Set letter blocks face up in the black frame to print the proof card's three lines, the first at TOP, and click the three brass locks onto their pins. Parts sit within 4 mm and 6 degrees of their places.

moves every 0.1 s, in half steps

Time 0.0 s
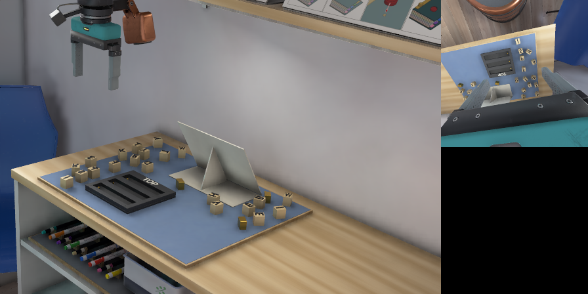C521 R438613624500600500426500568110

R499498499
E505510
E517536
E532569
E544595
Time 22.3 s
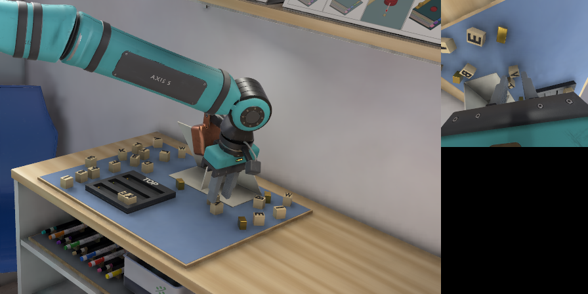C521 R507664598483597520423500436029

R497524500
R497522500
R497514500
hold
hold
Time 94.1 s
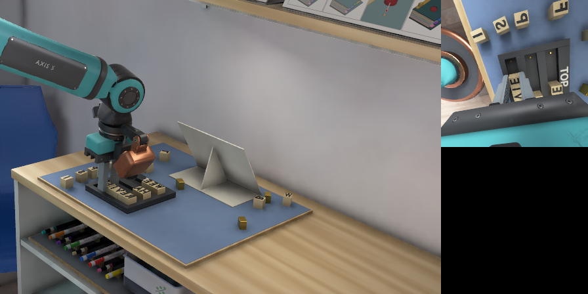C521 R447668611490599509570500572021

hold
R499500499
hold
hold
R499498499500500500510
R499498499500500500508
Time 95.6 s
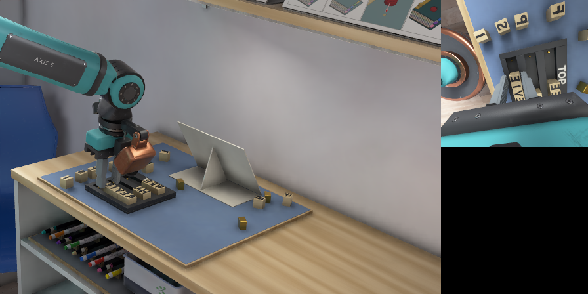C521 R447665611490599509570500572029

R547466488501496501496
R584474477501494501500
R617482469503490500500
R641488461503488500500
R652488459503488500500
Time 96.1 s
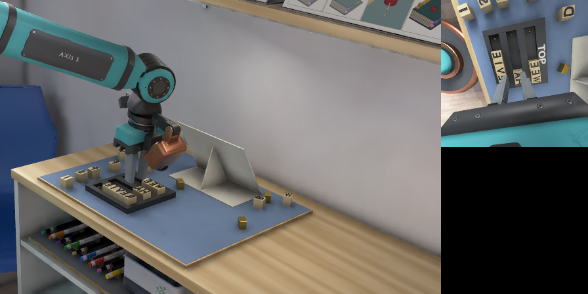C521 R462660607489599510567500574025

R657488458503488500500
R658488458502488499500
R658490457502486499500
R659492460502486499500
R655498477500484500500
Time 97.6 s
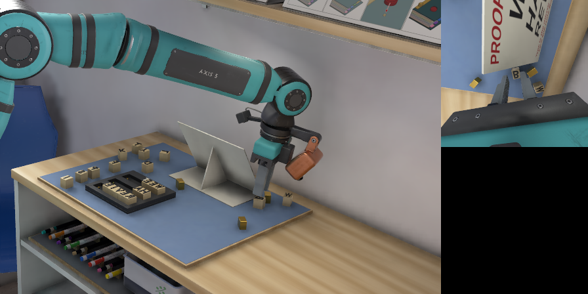C521 R530663608487599506540500592025

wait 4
R496496500
hold
hold
hold
R498502501
R498510501499498498500
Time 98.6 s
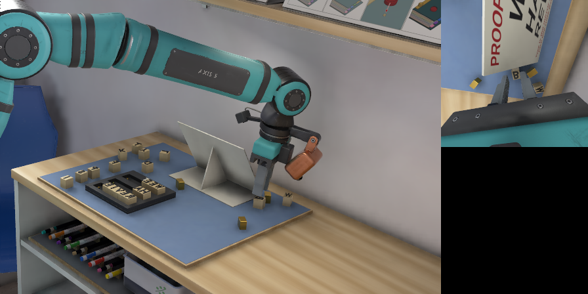C521 R530663608487599506540500592025

R498518501
R498524501
R496524502500500500500
R498520501
R498514501
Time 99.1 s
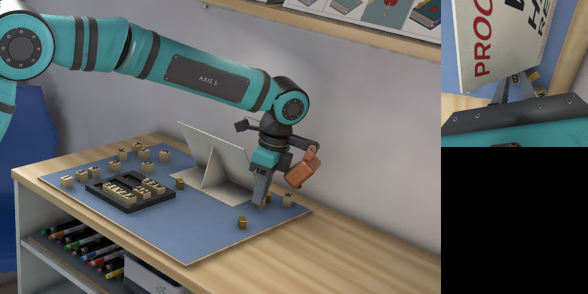C521 R530668608487599505539500592025

hold
R497502499
hold
R497498499500500500475
hold
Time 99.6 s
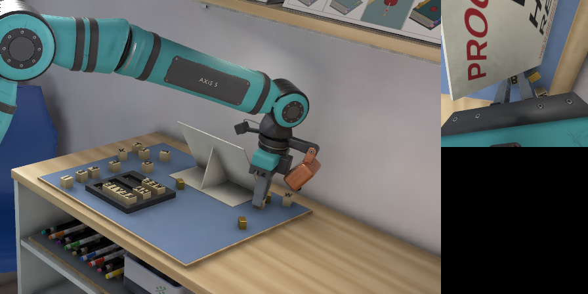C521 R530669608487599505539500592017

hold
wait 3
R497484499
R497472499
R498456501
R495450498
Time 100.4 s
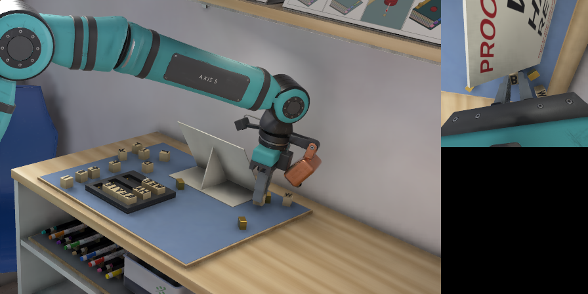C521 R530666608487599505539500592017

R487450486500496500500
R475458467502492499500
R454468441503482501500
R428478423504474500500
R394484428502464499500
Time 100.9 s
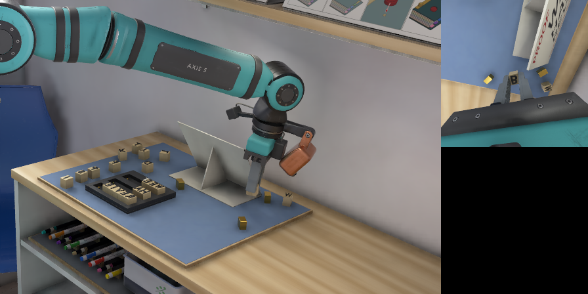C521 R523658600486599506531499595018

R371492445499456498500
R365498467498454499500
R374504482498458500500
R402508490498468500500
R430512494498478500500
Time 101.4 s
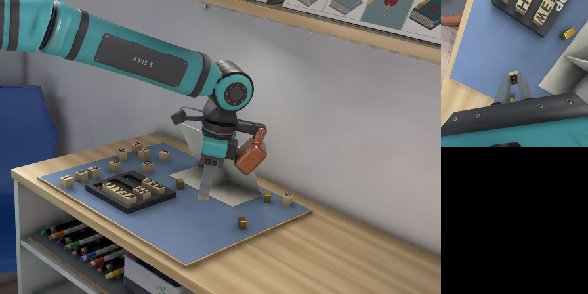C521 R498658592486599501501499600017

R460512496498488500500
R480512498
R492506500
hold
hold
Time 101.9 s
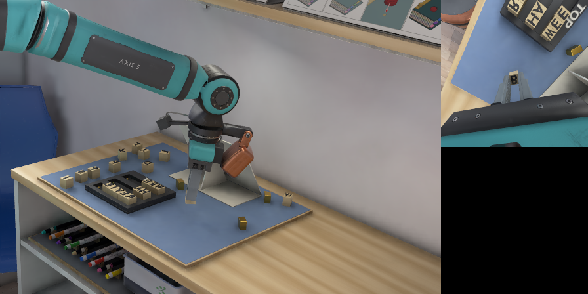C521 R493661592486599499496500600017

hold
R498508500
R496518500
R496530500
R498534500
R498530500
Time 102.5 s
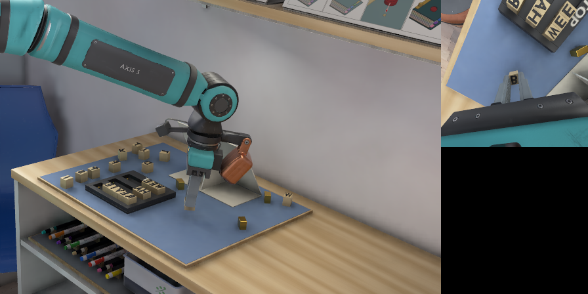C521 R492665592486599499496500600017

R498524500
R496514500
R498508500
hold
hold
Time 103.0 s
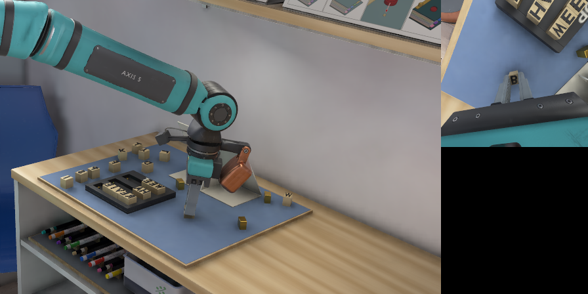C521 R493669592486599499496500600017

hold
R498496500500498500510
R498496500500498500508
hold
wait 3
R498490500
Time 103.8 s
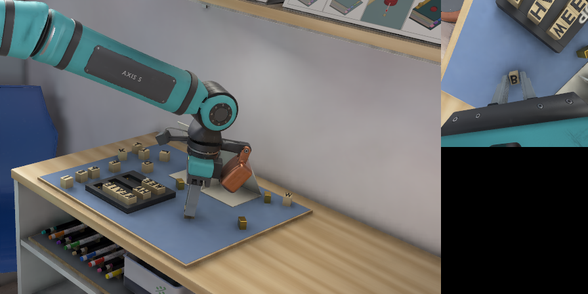C521 R493669592486599499495500600025

R498482500
R498472500
R496468500500504500500
R496470500498518498500
R496476500496536496504
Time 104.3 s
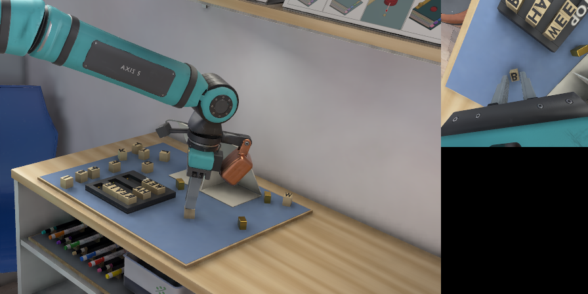C521 R493664592486599499498500600025

R498480502494558494500
R498482502492576492500
R498484500491588491500
R498488500492594492500
R498492501493596492500
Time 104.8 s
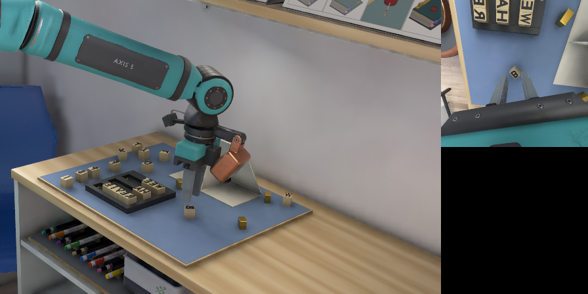C521 R492661592492600500550504586029

R498496501493598492500
R497498500494598492500
R497500500497594492500
R498502499498584492500
R498504499498572495500
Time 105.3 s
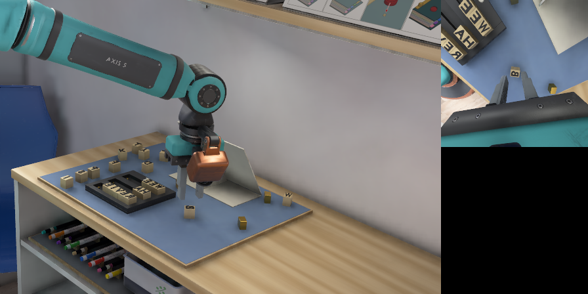C521 R492661592498600500594502533029

R498504499498554495500
R498504501499540498500
R498504502500524498500
R498504500500514498500
hold
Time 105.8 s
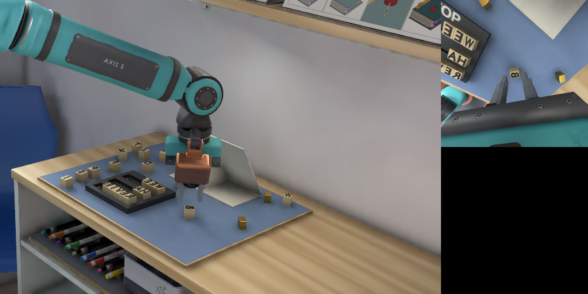C521 R493663592500600500600500505029

hold
hold
R498502502
R498510502500498500500
R498518502
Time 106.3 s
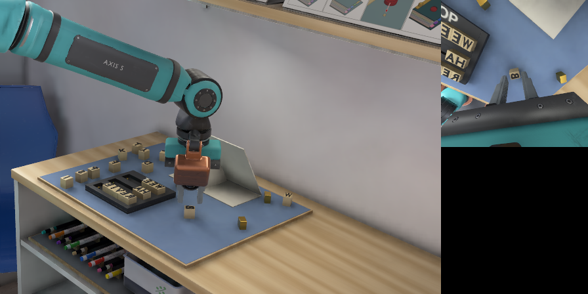C521 R493664592500600500600500504029

R498522500
R498522500
R498520500
R498514500
R498508500
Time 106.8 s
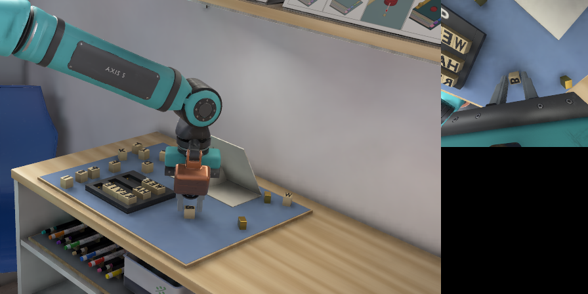C521 R493669592500600500600500505029

hold
hold
R498498500500500500471
hold
hold
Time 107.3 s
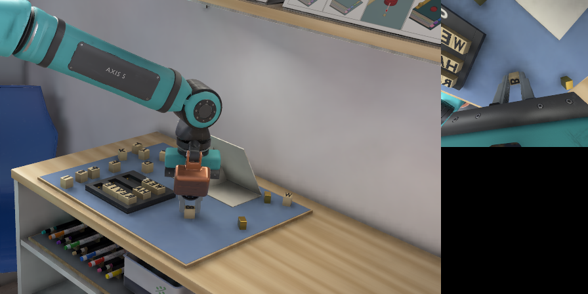C521 R493669592500600500600500505021

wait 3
R498486498
R498474498
R498458500
R496450502
R486452507500492500500
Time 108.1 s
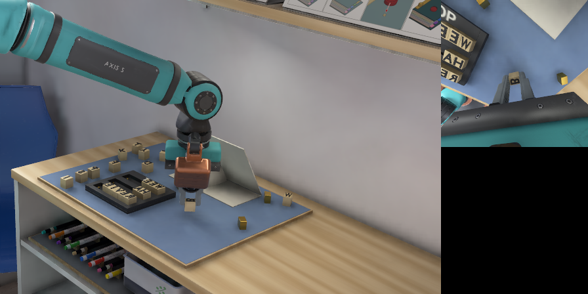C521 R493664592500600500600500505021

R471460517500482500500
R442472533500464500500
R418482547500448500500
R395488560500432500500
R387490567500424500500
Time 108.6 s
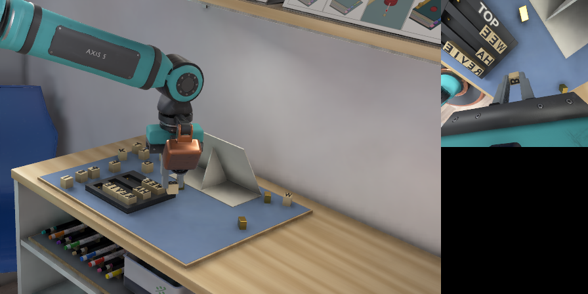C521 R480658600500600499595500532021

R392492565502428501500
R405494555502438501500
R430502541502454501500
R451508528502468501500
R473512516500482500500
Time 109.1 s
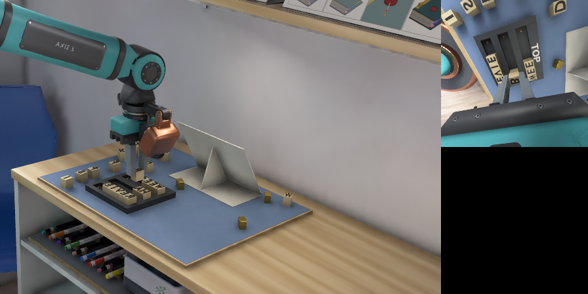C521 R462658611500600500573500569021

R486510506
R494506500500498500500
hold
hold
hold
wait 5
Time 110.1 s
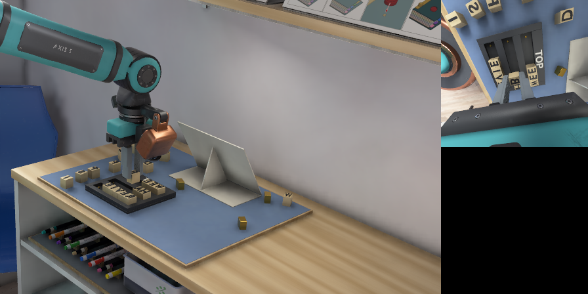C521 R460660612500600500570500571021

R500504500
R500510500
R500520500
R499526499
R499528499
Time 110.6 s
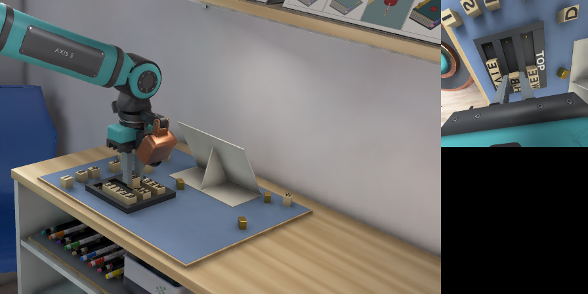C521 R461664612500600500570500571021

R499524499
R500520497
R500514497
R500508497
R501504499
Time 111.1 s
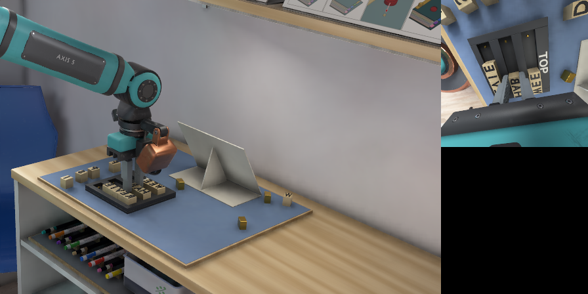C521 R461668612500600500570500571021

hold
R499500499
R499498499
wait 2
R499498499500500500510
R499498499500500500508
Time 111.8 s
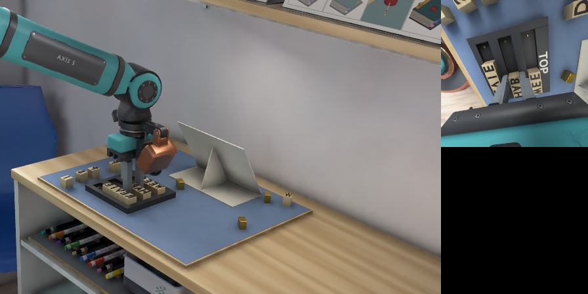C521 R461668612500600500570500571030

hold
hold
hold
hold
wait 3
R499480499
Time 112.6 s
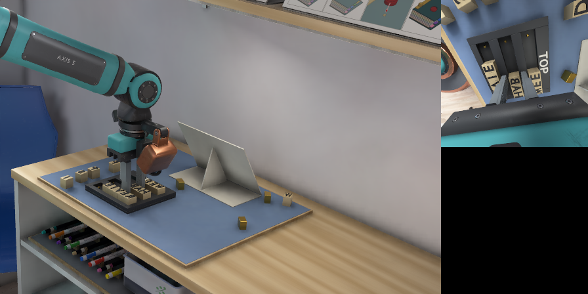C521 R461668611500600500570500571029

R501464499
R520454492501498499500
R545460483503494500500
R586472471506488500500
R619482462507484499500
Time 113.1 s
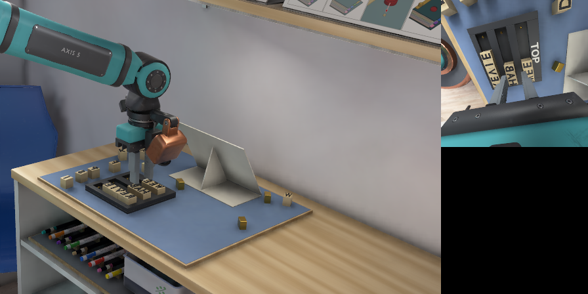C521 R468661609500600501568499573029

R643488451507482499500
R653488447509480498500
R657488444509480498500
R658490449509478495500
R660492464506476495500
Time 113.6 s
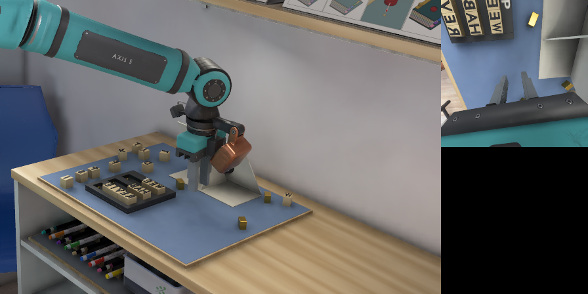C521 R500659599500600508557494582029

R661496486505472494500
R655502527503470493500
R642508561500468493500
R626508581499470494500
R608508582499472494500
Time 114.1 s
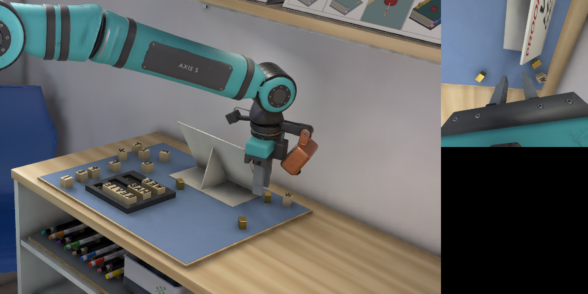C521 R532659604501599510537490592029

R583510568500480494500
R560514549501486496500
R534514527501492497500
R516512512
hold
